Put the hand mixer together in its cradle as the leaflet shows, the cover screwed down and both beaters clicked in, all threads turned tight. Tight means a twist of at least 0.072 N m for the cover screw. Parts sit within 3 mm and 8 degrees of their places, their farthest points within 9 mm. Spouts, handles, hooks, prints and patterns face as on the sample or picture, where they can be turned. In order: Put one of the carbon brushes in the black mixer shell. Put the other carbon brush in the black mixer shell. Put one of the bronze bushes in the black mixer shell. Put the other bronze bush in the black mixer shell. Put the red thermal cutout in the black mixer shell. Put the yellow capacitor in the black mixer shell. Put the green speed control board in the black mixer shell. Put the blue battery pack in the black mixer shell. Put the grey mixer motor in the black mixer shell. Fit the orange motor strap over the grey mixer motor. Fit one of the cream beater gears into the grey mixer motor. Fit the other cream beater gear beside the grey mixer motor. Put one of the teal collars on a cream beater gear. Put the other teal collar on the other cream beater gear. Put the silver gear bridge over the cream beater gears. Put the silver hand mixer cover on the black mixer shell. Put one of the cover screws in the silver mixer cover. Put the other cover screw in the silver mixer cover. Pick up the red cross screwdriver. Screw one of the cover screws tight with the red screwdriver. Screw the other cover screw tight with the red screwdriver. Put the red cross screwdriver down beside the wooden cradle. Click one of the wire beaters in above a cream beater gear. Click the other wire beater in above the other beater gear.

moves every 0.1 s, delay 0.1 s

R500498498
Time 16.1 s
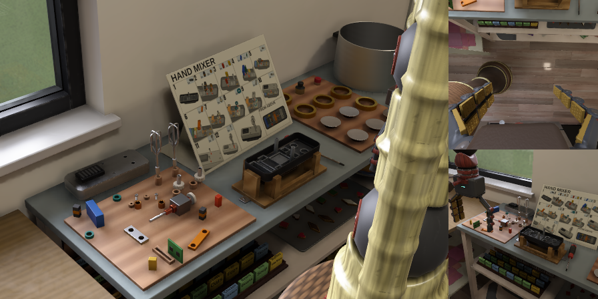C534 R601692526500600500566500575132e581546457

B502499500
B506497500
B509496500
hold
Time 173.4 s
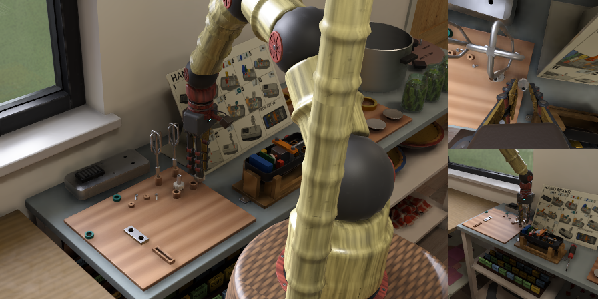C534 R494749595501600500552500586028e519603526

hold
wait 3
R500498499500500500479
hold
hold
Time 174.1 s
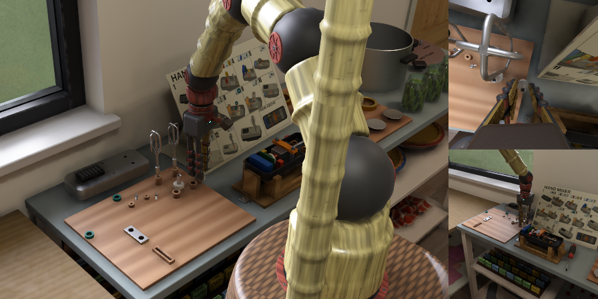C534 R494749595501600500552500586028e519603527

R500498498
hold
hold
hold
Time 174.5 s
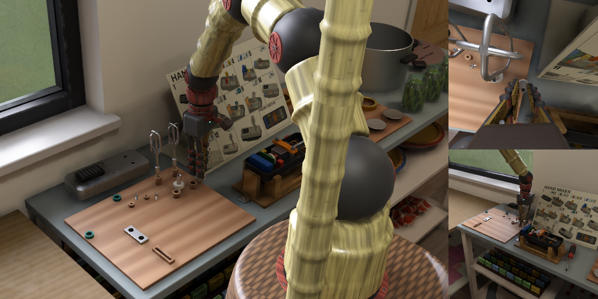C534 R494749595501600500552500586011e519603526

hold
hold
hold
R500498499500500500497
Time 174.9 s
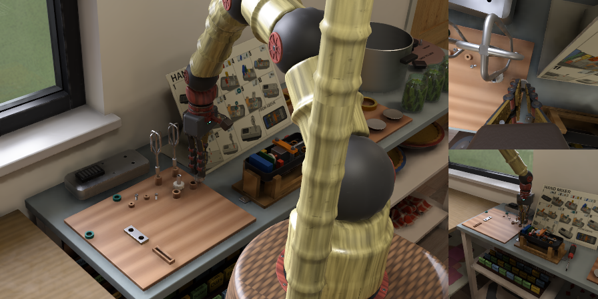C534 R494749595501600500552500586009e519603526

hold
hold
hold
hold
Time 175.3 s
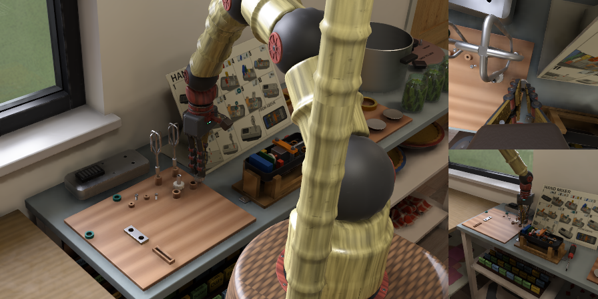C534 R494749595501600500552500586009e519604527

hold
R500491498
R502483499
R509474502
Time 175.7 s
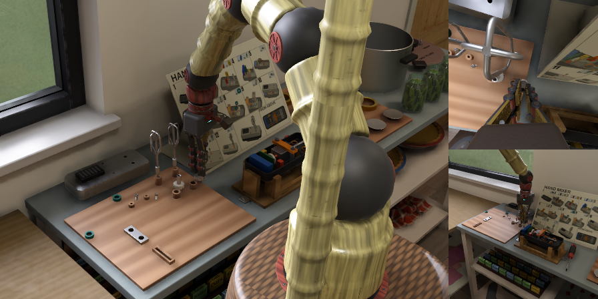C534 R494747595501600500552500586008e519603526

R518471505
R528469509
R536470512500500500500
R540471514
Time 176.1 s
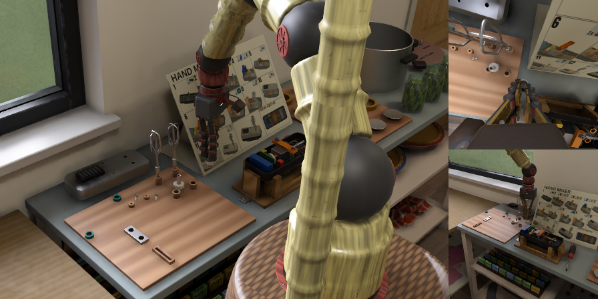C534 R505734600501600500552499586008e527593525

R541471514
R541472514
R541474514
R543477514
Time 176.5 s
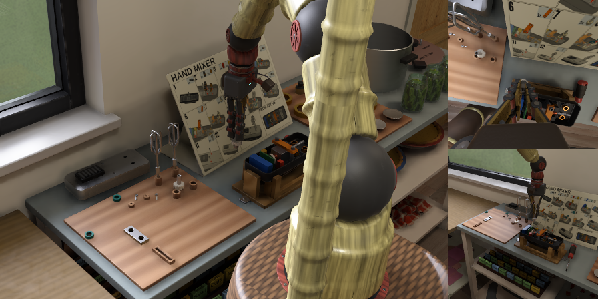C534 R523723607501600500552500586008e537588525

R544480515501499500500
R545483516
R545486516
R544489516
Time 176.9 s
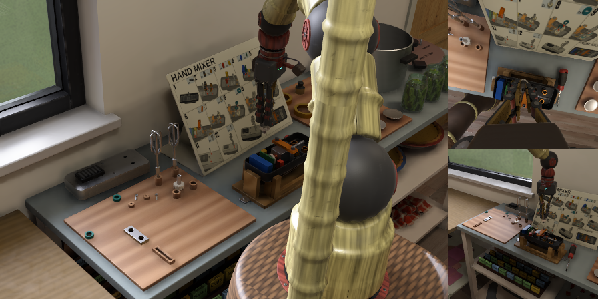C534 R542716615500600501551499586008e548587527

R542494514
R534499511
R525506507
R515510505
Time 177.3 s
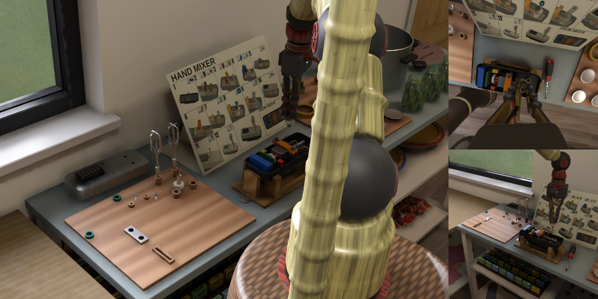C534 R557717621500600500551500586008e556592530

R510514502
R505516501
R503516499
R501514498
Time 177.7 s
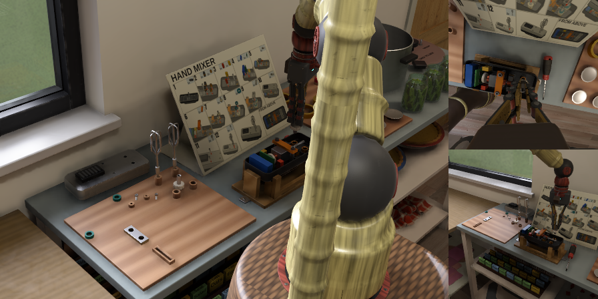C534 R560724622500600500551500586008e557598532

R500512498
R500505499
hold
hold
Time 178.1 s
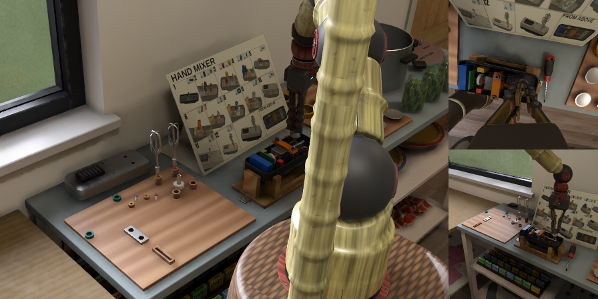C534 R560728622501600501551499586008e557600533

R500498498
hold
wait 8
R500497498
hold
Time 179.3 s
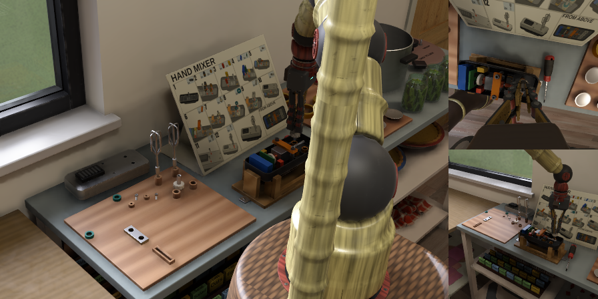C534 R560728622501600501551499586008e557600533

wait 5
R500499498
R499502498
R499504498
R500504498
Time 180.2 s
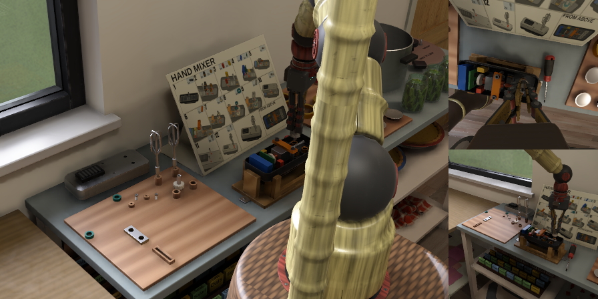C534 R560729622501600501551499586008e557601533

R500503498
R500503498
R500503498
R500505498
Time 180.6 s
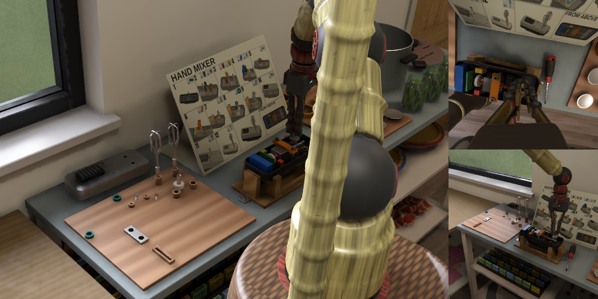C534 R560731622501600501551499586008e557602534

R500505498
R500504498
R500503498
R500502498
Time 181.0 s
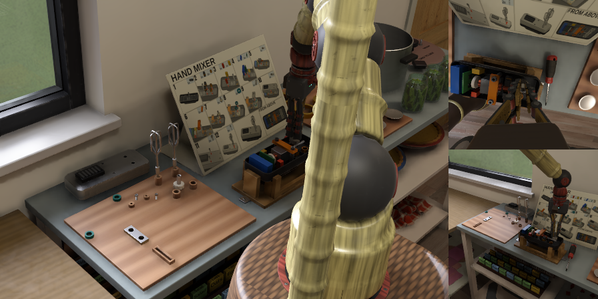C534 R560734622501600501551499586008e557604534

R500501498
hold
R500498499
R500498498
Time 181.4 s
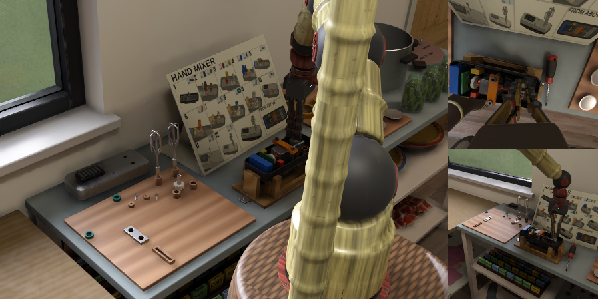C534 R560734622501600501551499586008e557604534

hold
hold
hold
hold
R500498498500500500508
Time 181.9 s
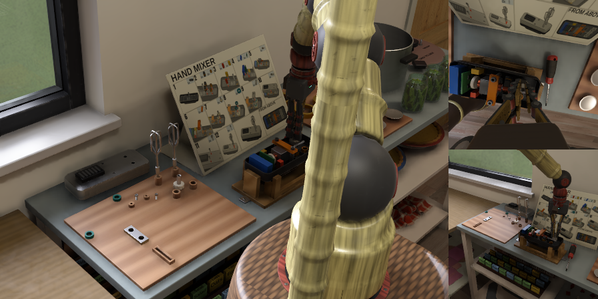C534 R560734622501600501551499586008e557604534

hold
hold
hold
R500498498
hold
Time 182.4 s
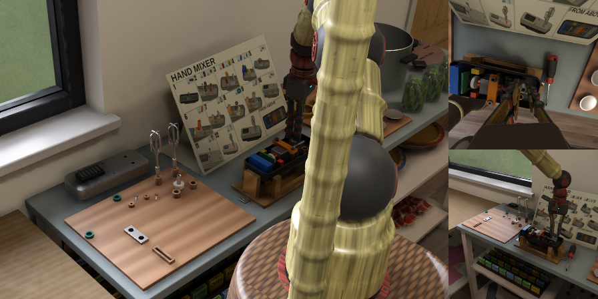C534 R560734622501600501551499586017e557604534

hold
hold
R500490498500500500511
R498483498
R491475495
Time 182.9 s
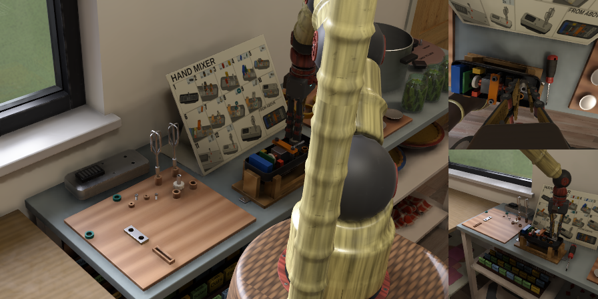C534 R560731622501600501551499586017e557602533

R481474490
R468481485
R458494480
R453501478
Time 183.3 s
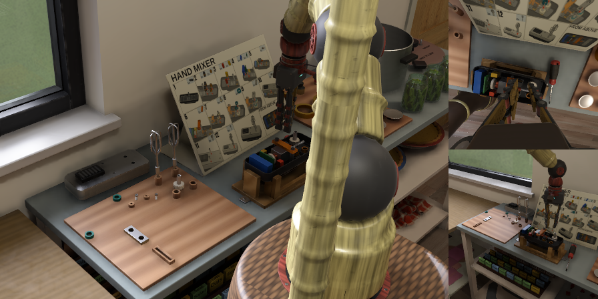C534 R547725616501600501551499586027e550593529

R453501479
R454502478
R455503478
R455504478
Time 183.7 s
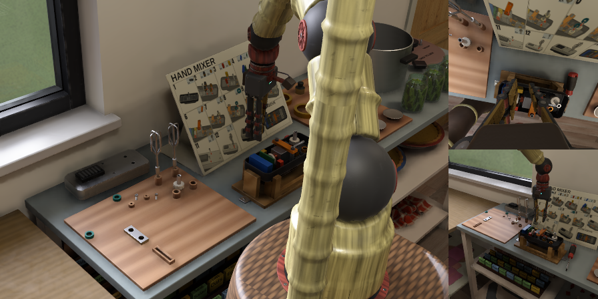C534 R527726607501600501551499586028e539589526

R454505479
R454505479499501501500
R454507478
R455508479500500501500
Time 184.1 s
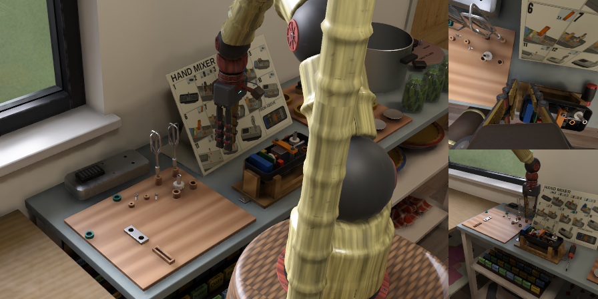C534 R507730597501600500552500586028e528588523

R455509479
R455509479
R457509479
R464511482
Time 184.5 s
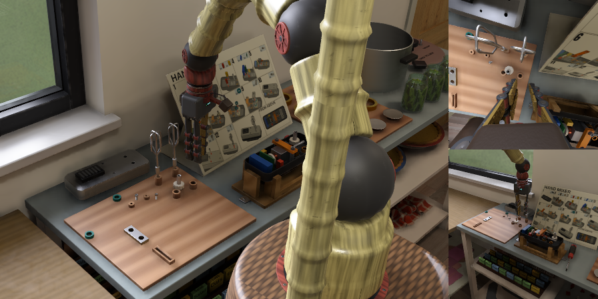C534 R488734589501600500551499586028e517590519

R473513487
R485513493
R495511497
R500506498500500501500
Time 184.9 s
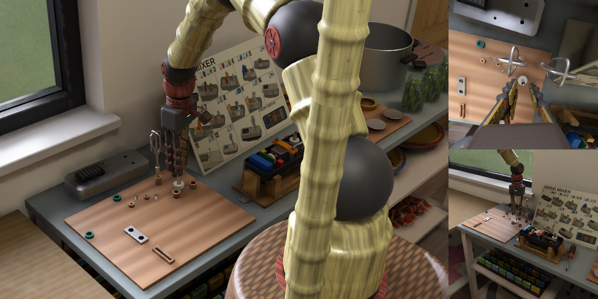C534 R481740585501600500551500586028e512593519

hold
hold
hold
hold
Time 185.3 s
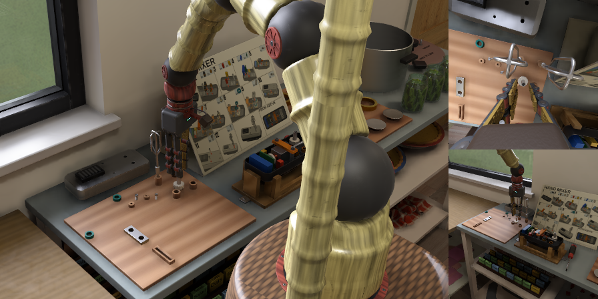C534 R481741585500600500551500586028e512595519

hold
hold
hold
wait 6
R500501499498500500500
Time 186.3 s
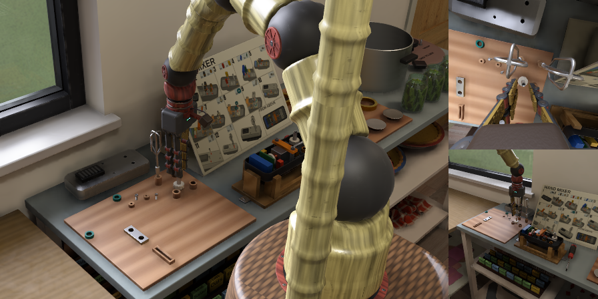C534 R481741585500600500551500586028e512595519

R499504500496500500500
R500508500496500500500
R500510500497500500500
R500510499
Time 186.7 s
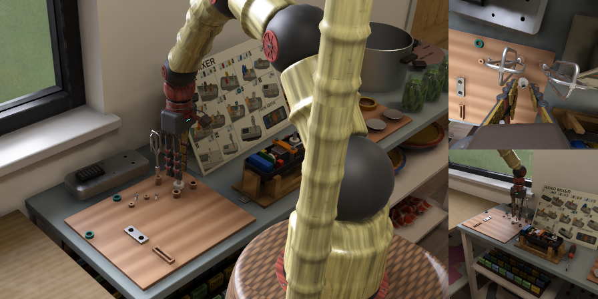C534 R480745586500600494551505586028e512600522

R500507498
R501504497
hold
hold
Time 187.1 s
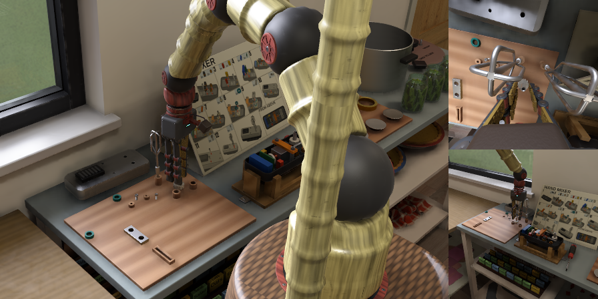C534 R480748585500600494551505586028e512602523

hold
R500498499500500500479
hold
hold
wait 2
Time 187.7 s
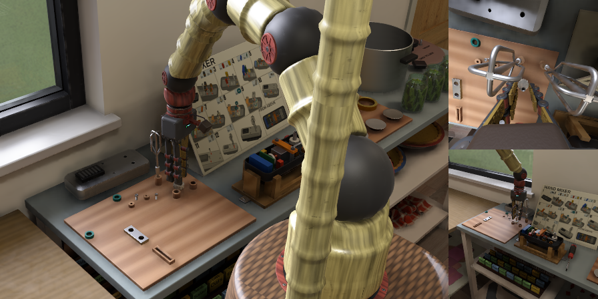C534 R480748586500600494551505586024e512602523

hold
hold
hold
hold
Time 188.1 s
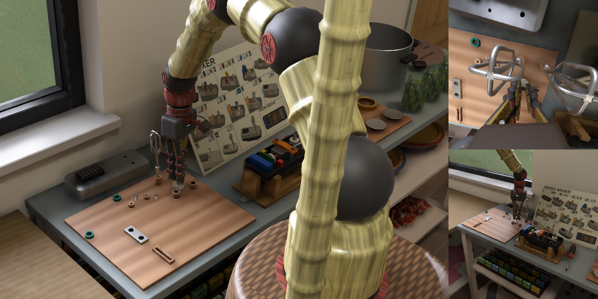C534 R480748586500600494551505586009e512602523

R500498499500500500497
hold
hold
hold
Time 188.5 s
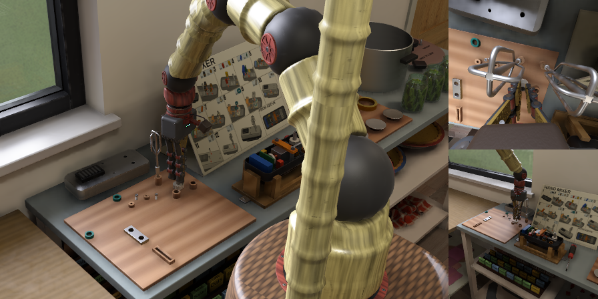C534 R480748586500600494551505586009e512602523

hold
hold
hold
R500490498
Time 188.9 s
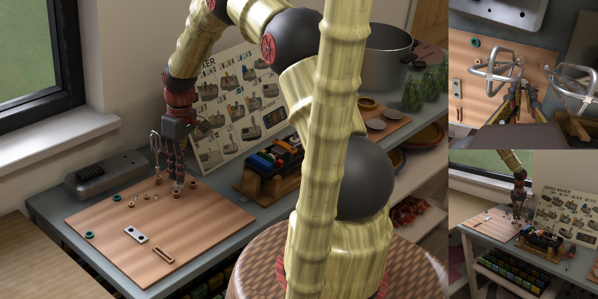C534 R480748586500600494551505586008e512602523

R502481499
R508471501
R518467503
R531468509501500500500
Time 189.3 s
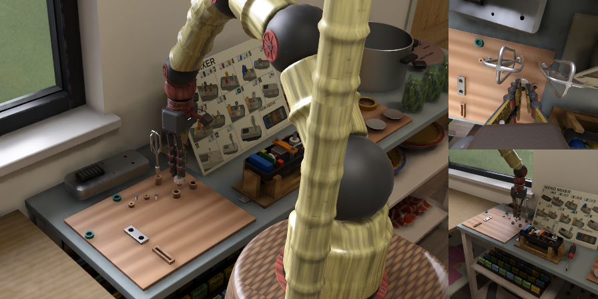C534 R483739586500600494551505586008e515594521

R542473512
R547476513
R547477514501500500500
R547477514
